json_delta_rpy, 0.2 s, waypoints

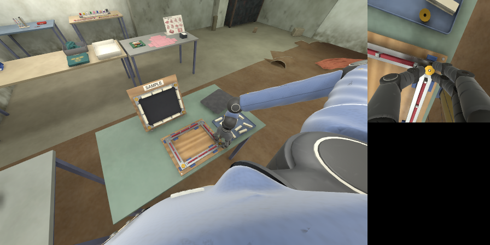R 416 -456 52, -1 -2 -100, -93 -38 2, 14, tips 0 -20 176, 15 17 178, -15 16 178. Base. Camera 123 -39 872, 56 -23 -80, -39 -92 0

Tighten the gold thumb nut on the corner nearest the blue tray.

{"arm": {"position": {"x": -0.6, "y": 0.5, "z": 5.6}, "rotation": {"roll": -0.4, "pitch": 0.3, "yaw": 7.5}, "grip": 0.12, "thumb": {"thumb_x": 0.0, "thumb_y": -3.0, "thumb_z": 0.0}, "index": {"index_x": 0.0, "index_y": 1.8, "index_z": -0.1}, "middle": {"middle_x": 0.0, "middle_y": 3.0, "middle_z": 0.0}}, "base": {"forward": 0.0, "left": -0.2, "turn_left": 0.0}}
